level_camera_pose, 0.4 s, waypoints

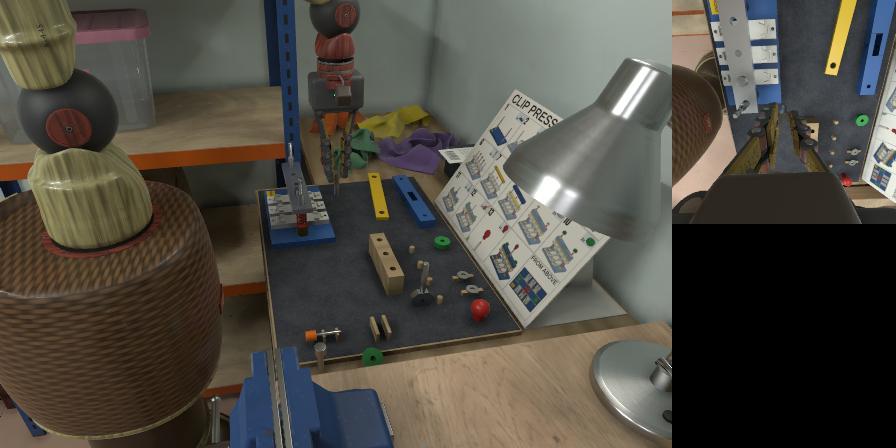R 2 420 836, 1 100 -1, 98 -1 20, 15. Camera 551, 0 55 84, 100 0 0
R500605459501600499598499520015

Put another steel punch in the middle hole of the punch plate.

R480604478500600499598500520008
